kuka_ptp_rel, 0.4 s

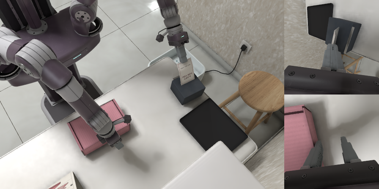R joints -21 51 11 85 14 22 101, 527 10 762, 17 16 -97, 99 -7 16, 44. L joints 53 30 13 114 -87 -39 123, 428 446 872, 70 -11 -71, -70 10 -71, 0. Torso joints 615. Base. Camera 833 -118 1754, -37 31 -88, 61 80 2

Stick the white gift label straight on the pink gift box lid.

R: PTP_REL {A1 0.00, A2 -0.07, A3 0.03, A4 0.08, A5 0.04, A6 -0.07, A7 -0.04}
L: PTP_REL {A1 0.02, A2 -0.66, A3 -0.41, A4 0.40, A5 -0.85, A6 -0.02, A7 1.07}
L: GRIP(0.0)
